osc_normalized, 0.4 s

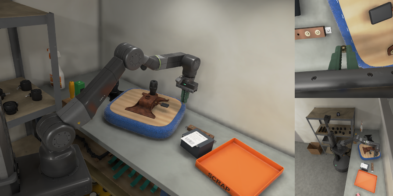R 759 89 1088, 0 1 -100, -38 93 1, 9. Base. Camera -21 -822 1711, 45 76 -47, 88 -46 9

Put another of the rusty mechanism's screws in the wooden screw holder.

[0.175, -0.508, -0.245, -0.002, -0.001, -0.354, 0.88, 0.000, 0.000, 0.000]
